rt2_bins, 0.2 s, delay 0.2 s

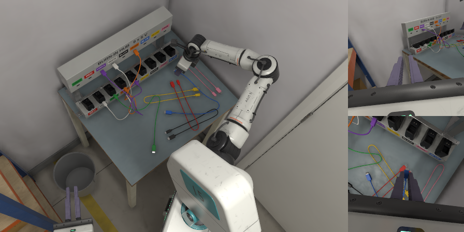R 316 -632 901, 19 -2 -98, -15 -99 -1, 12. L 496 43 966, 51 -84 -17, -86 -51 -3, 16. Base. Camera 185 185 2254, 5 -40 -91, -93 -35 10

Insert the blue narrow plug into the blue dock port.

0 130 106 119 128 128 105 255 128 128 128 128 128 128 222 128 128 128
